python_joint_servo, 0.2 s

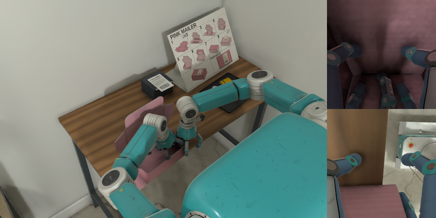R joints 65 37 -75 93 74 -82 -68, 436 -137 816, -4 -1 -100, -72 69 3, 75, tips 0 -45 123, 45 0 123, 0 44 124, -43 0 123. L joints 64 10 -63 69 69 -70 -70, 466 -71 826, 2 -36 -93, 69 68 -25, 74, tips 0 44 122, 44 0 122, 0 -44 123, -43 0 123. Torso joints 454. Base. Camera -144 467 1841, 55 -46 -70, -64 -77 -1
right.servo_j([1.134, 0.639, -1.301, 1.618, 1.294, -1.433, -1.189])
right.gripper.move(0.075)
right.move_thumb(0.000, -0.045, 0.123)
right.move_index(0.045, 0.000, 0.123)
right.move_middle(0.000, 0.044, 0.124)
right.move_ring(-0.043, 0.000, 0.123)
left.servo_j([1.117, 0.183, -1.098, 1.201, 1.198, -1.220, -1.213])
left.gripper.move(0.074)
left.move_thumb(0.000, 0.044, 0.122)
left.move_index(0.044, 0.000, 0.122)
left.move_middle(0.000, -0.044, 0.123)
left.move_ring(-0.043, 0.000, 0.123)
torso.move(0.454)
base.move(0.000, 0.000, 0.000)

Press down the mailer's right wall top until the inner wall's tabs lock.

right.servo_j([1.133, 0.616, -1.313, 1.571, 1.306, -1.443, -1.211])
right.gripper.move(0.074)
right.move_thumb(0.000, -0.044, 0.123)
right.move_middle(0.000, 0.043, 0.123)
right.move_ring(-0.064, 0.000, 0.124)
left.servo_j([1.101, 0.171, -1.101, 1.167, 1.201, -1.195, -1.243])
left.gripper.move(0.075)
left.move_thumb(0.000, 0.044, 0.123)
left.move_index(0.044, 0.000, 0.123)
torso.move(0.453)
